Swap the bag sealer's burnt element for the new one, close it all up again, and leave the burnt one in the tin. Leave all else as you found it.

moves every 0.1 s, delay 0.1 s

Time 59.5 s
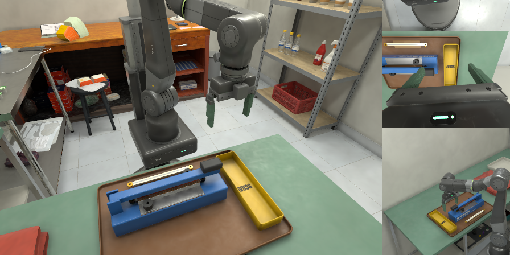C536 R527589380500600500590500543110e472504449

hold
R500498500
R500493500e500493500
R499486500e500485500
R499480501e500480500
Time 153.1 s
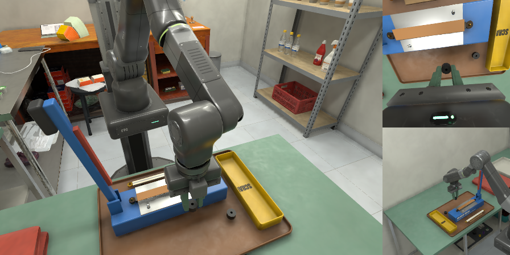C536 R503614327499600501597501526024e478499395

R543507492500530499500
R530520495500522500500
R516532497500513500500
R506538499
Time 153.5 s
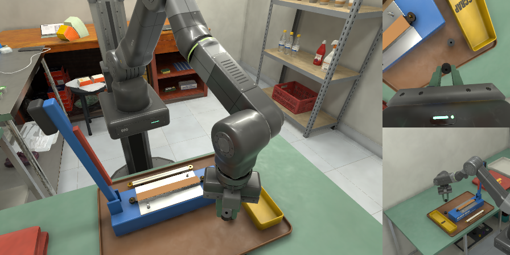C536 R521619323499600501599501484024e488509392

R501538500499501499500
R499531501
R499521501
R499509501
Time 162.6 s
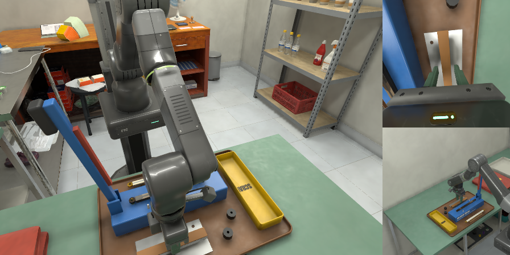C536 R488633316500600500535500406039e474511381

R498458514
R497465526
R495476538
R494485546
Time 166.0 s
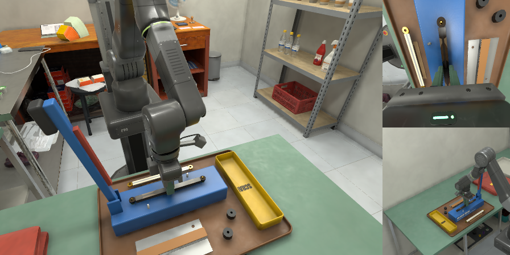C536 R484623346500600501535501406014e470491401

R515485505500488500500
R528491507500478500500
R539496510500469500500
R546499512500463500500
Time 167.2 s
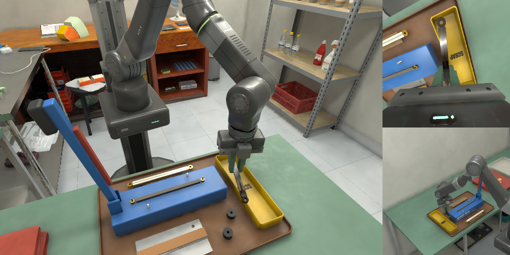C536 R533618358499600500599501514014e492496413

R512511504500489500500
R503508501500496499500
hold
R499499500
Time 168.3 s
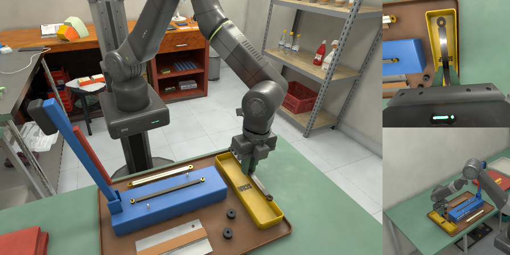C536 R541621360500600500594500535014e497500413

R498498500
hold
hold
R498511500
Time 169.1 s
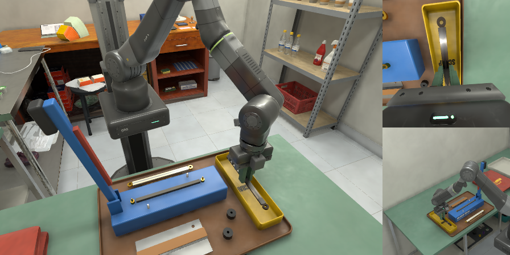C536 R540632359500600500594500534014e500504410

R499520501
R499509500
hold
hold
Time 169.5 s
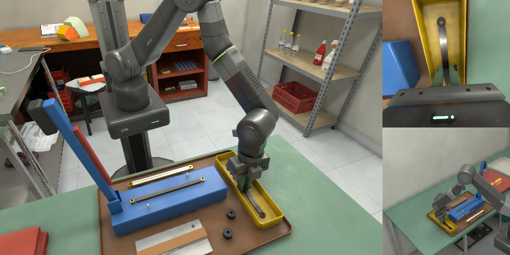C536 R540640359500600500594500534014e504510407

hold
R499499501500500500511
hold
hold
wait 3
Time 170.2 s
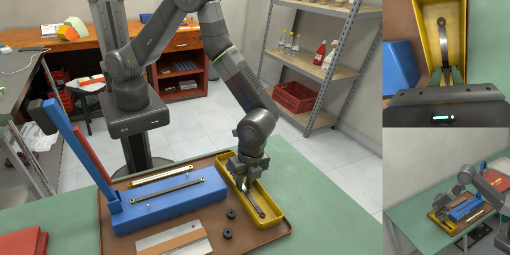C536 R540640360500600500594500534025e504510407

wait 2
R499488500500500500504
R499475500
R498463500
R495458501500502500500
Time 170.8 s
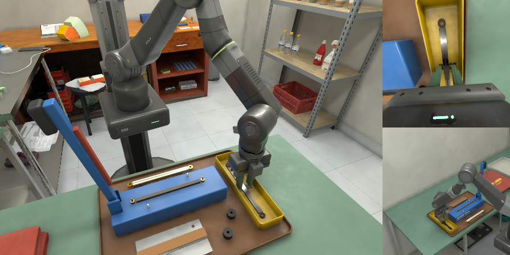C536 R540635359500600500594500534029e502507409

R486461503500509500500
R474470504500517500500
R462482506500525500500
R453492507500531500500
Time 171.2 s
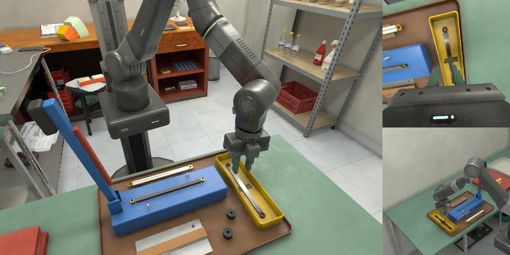C536 R534619360500600500598500521029e493496414

R450497508500534500500
R449498508500535500500
R449498508500535500500
R449498508500535500500
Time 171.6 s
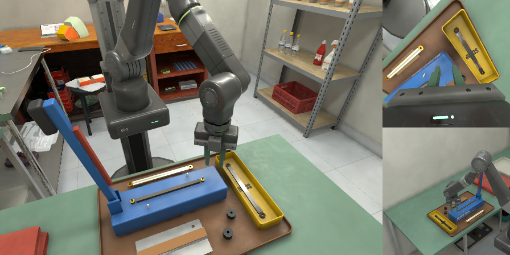C536 R514617364500600500596499472029e482488416

R449499508500534501500
R449499508501534501500
R450499508500534500500
R453501508500532500500
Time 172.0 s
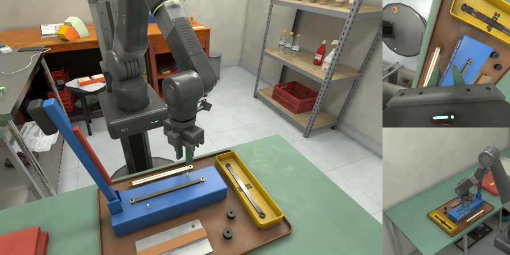C536 R492617367500600500569500428029e471483417

R464511507500525501500
R476521504500517501500
R488524502500508500500
R496521501
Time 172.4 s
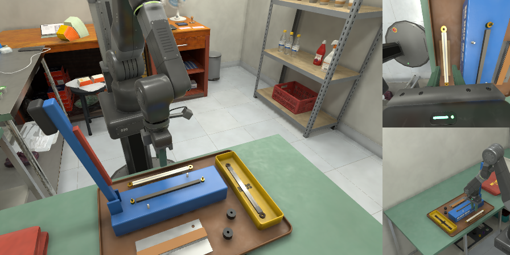C536 R476622370500600500537500407029e466482414

R499512501
R500504501
hold
hold
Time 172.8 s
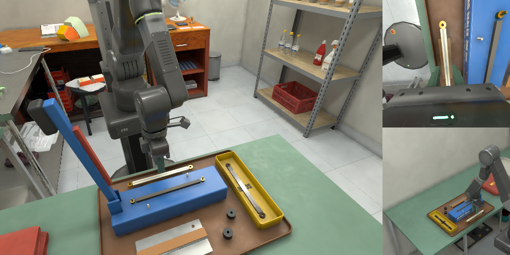C536 R475628370500600500535500407029e468485410

hold
hold
hold
R500499501
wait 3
R500507500
R500514500
R500519501
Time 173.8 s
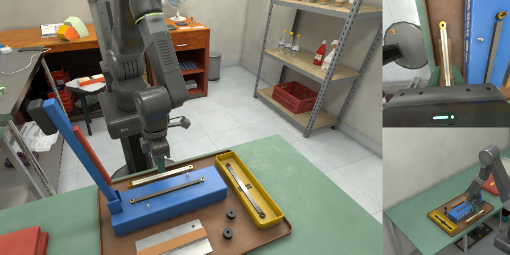C536 R475629370500600500536500407029e469486409

R500519501500501500500
R500516501
R500511501
R499505501
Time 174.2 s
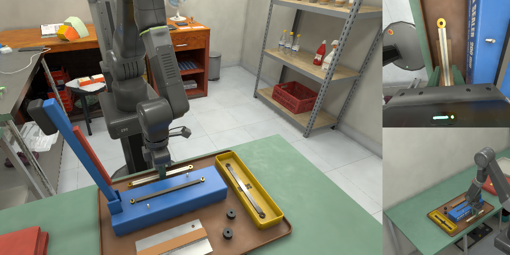C536 R475637370500600500535500406029e473491403

hold
hold
hold
R500499501500500500482
hold
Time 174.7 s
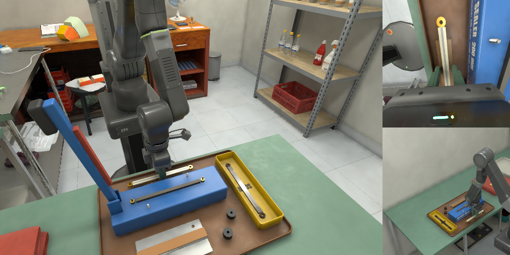C536 R475638370500600500535500406029e474492402

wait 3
R499500500500500500496
hold
hold
R500500501
R500495501
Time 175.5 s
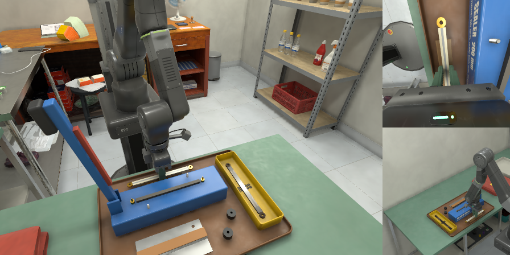C536 R475638370500600500535500406014e474492402

R500487501
R499475501
R499463501
R501459497
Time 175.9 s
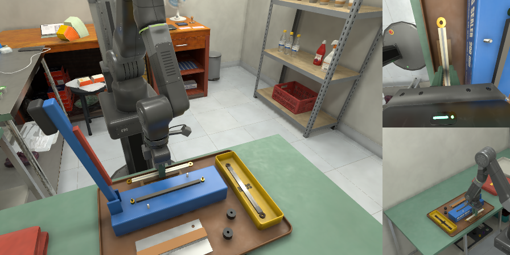C536 R475632370500600500535500406014e471488406

R503465491
R507476480
R513489467
R516497459
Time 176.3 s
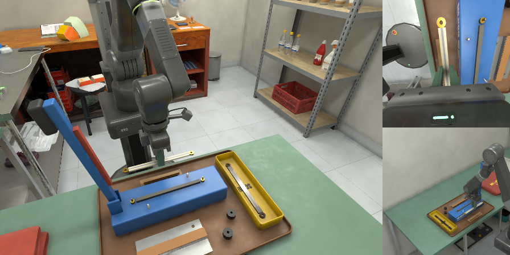C536 R477618366500600500535500406014e465482415

R516500458
R512503467
R507509481
R503510492
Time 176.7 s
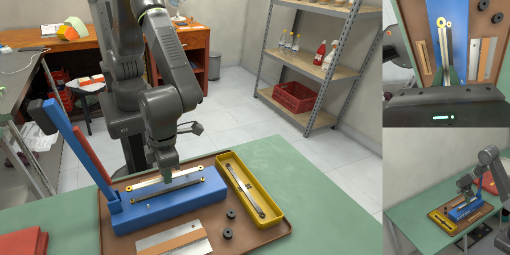C536 R483618349500600501535501406014e468488406

R501505497
hold
hold
hold
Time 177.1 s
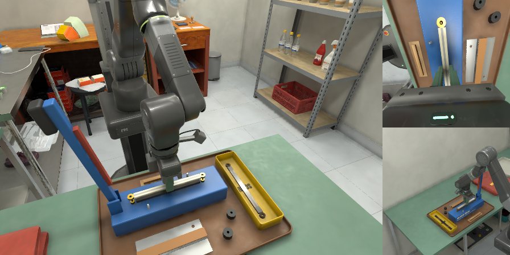C536 R484621346500600500535500406014e469490403

hold
R500500501
R501501501
R501502501
R500503501
R499503501
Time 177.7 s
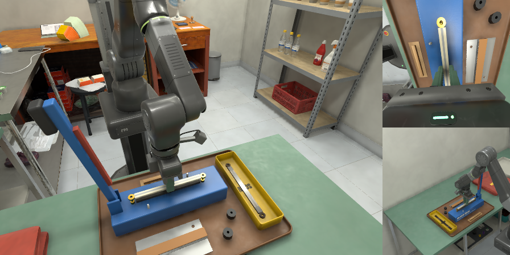C536 R484621346500600500535500406014e470490402

R499503501
R499504501
R500504501
R500504501
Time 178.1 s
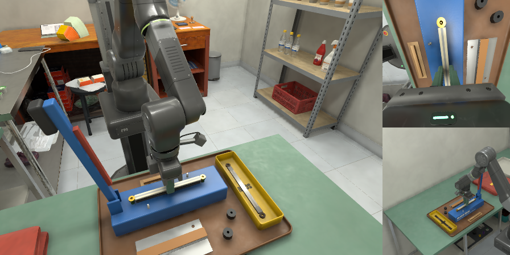C536 R484623346500600500535500406014e470491401

R500503501
R499502501
hold
hold
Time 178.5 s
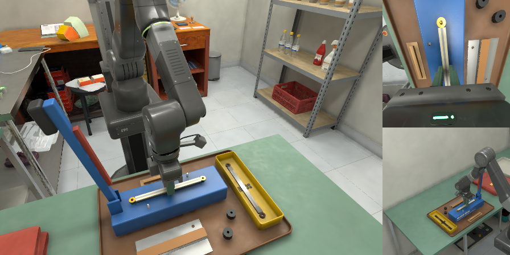C536 R484624346500600500535500406014e471492401

R500499501
hold
hold
hold
R499500500500500500525
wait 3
R500499501
hold
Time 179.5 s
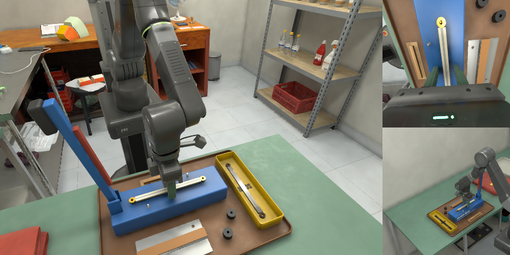C536 R484625346500600501535500406039e471492401

hold
hold
R499489501
R499480499499500500500
R500478490
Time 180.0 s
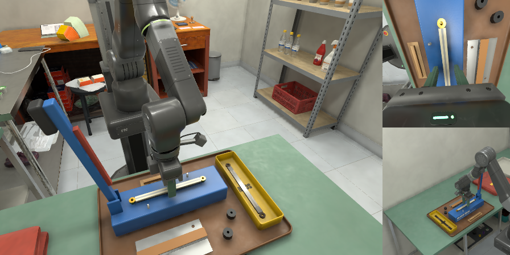C536 R484622346500600500535500406039e470491402

R502483479
R505491465
R506498456
R506502453
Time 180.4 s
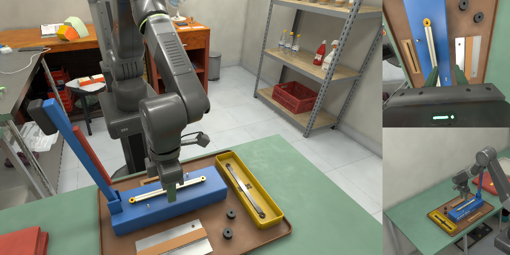C536 R486616335500600500535500406039e469491400

R505504455
R504513465
R503523478
R501525490
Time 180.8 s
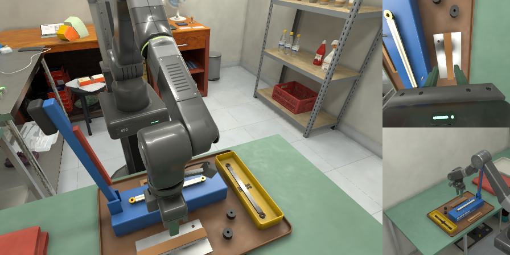C536 R488620317500600500535500406039e471502389

R500521497
R500512501
hold
R499499501500499500500
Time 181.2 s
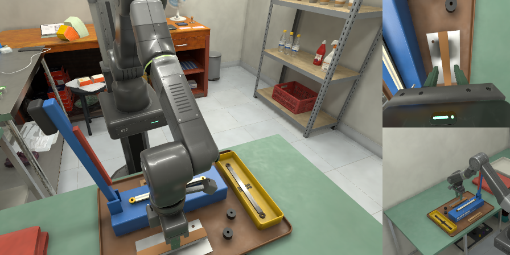C536 R488628316500600500535500406039e473508384

hold
hold
hold
R500507501
R500515501
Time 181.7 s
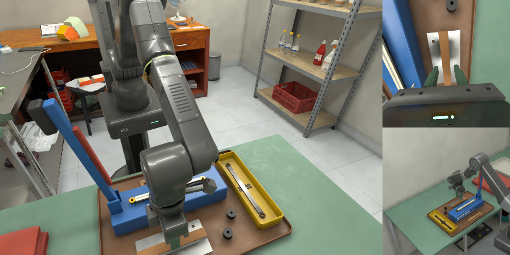C536 R488628316500600500536500407039e473508384

R500520501
R499521501
R499517502
R499512501
